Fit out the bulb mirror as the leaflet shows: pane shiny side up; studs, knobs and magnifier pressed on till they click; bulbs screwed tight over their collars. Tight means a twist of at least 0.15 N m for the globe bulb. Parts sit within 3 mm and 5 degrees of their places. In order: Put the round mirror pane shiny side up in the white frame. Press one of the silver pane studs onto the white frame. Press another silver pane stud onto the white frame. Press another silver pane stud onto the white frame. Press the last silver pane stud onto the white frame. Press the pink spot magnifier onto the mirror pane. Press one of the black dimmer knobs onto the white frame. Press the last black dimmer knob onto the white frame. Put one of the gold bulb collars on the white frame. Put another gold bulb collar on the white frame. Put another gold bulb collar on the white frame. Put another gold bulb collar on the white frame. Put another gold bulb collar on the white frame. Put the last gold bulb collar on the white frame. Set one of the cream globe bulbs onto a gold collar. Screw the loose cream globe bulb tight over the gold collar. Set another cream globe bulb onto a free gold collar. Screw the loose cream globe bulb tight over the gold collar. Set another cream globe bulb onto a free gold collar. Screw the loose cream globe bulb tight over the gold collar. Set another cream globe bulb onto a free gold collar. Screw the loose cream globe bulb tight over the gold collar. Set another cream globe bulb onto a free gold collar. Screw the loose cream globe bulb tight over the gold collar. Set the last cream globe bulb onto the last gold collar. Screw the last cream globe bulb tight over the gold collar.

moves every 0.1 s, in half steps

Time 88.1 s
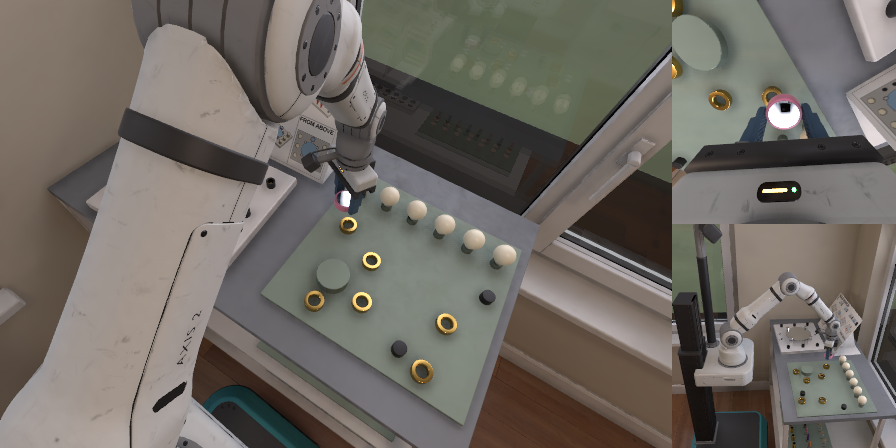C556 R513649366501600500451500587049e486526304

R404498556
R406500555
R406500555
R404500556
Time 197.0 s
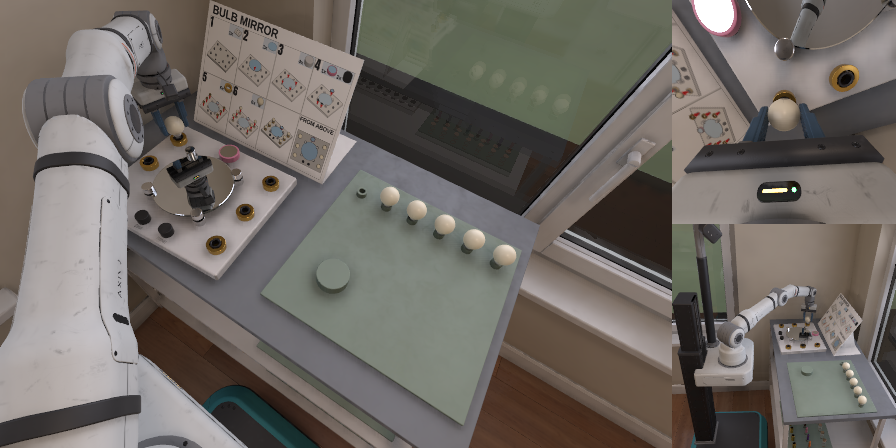C556 R411653417500600499420500440043e432571330

R498500501501614502500
R498500501501614502500
R500500500501614502500
R501500502500612500500
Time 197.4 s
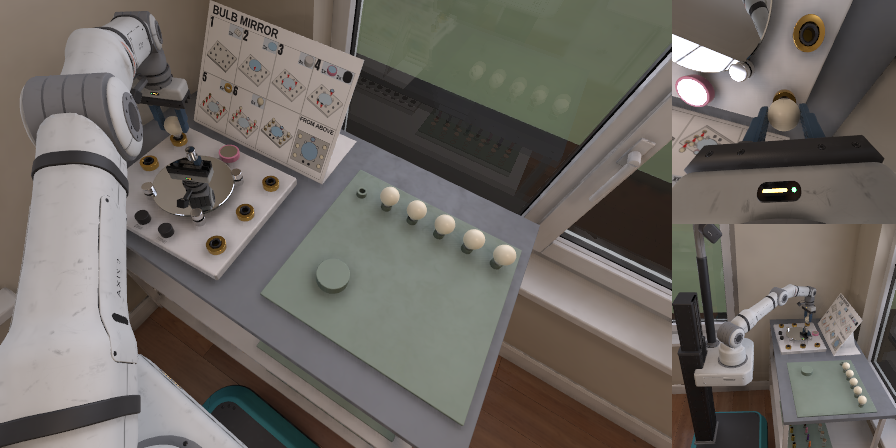C556 R411653417500600500402500519043e432571330

R501500502500612500500
R501500502501614502500
R501500502501614502500
R501502502501612502500
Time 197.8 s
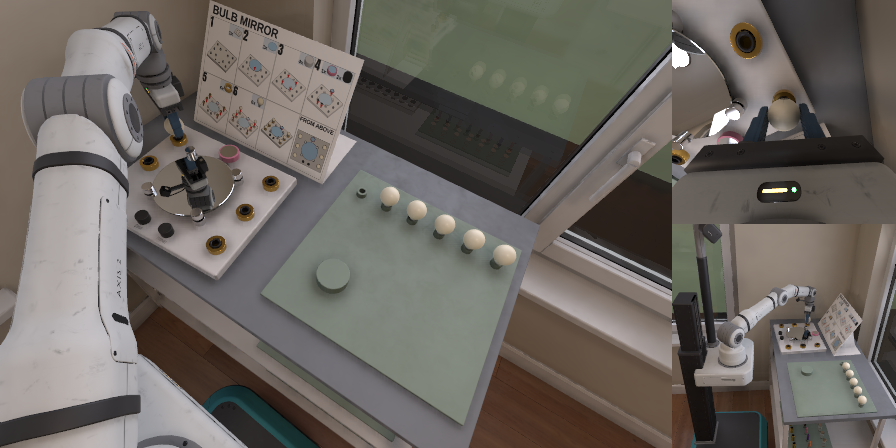C556 R411653417500600500448500585043e432571330

R501502502501612502500
R501502502501614502500
R501502502501614502500
R501502502500614500500
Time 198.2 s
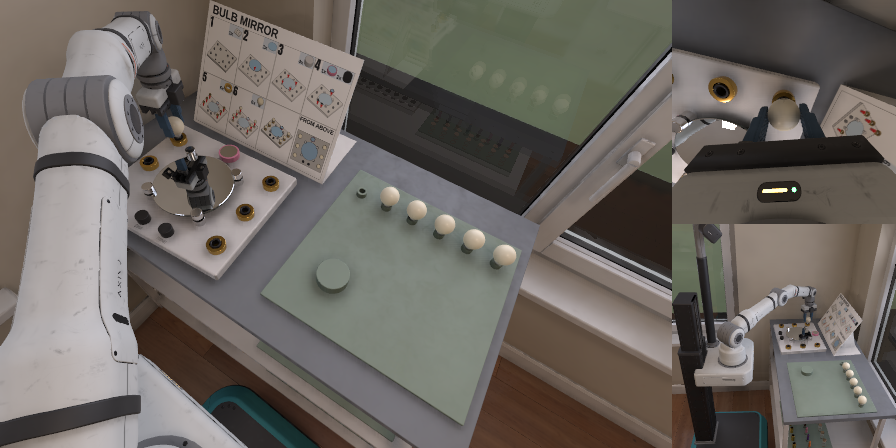C556 R411653418500600500528501596043e432571330

R502502499500614500500
R502502499502612499500
R502502499500606500514
R502500499500568500500
